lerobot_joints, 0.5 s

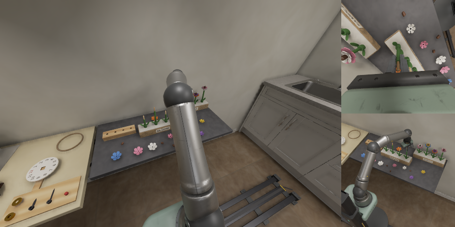R joints 0 38 -25 71 15 74 95, 629 -155 185, 0 0 -100, -87 50 0, 11. Torso joints 443. Base. Camera 13 120 665, 73 -27 -63, -35 -94 0
{"j1.pos": 0.1, "j2.pos": 37.9, "j3.pos": -24.7, "j4.pos": 71.2, "j5.pos": 15.5, "j6.pos": 74.1, "j7.pos": 95.4, "grip.pos": 10, "t1.pos": 442.6, "forward.pos": 0.0, "left.pos": 0.0, "turn_left.pos": 0.0}

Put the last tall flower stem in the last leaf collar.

{"j1.pos": 0.1, "j2.pos": 38.3, "j3.pos": -24.5, "j4.pos": 72.5, "j5.pos": 15.7, "j6.pos": 72.4, "j7.pos": 95.1, "grip.pos": 19, "t1.pos": 442.6, "forward.pos": 0.0, "left.pos": 0.3, "turn_left.pos": 0.0}
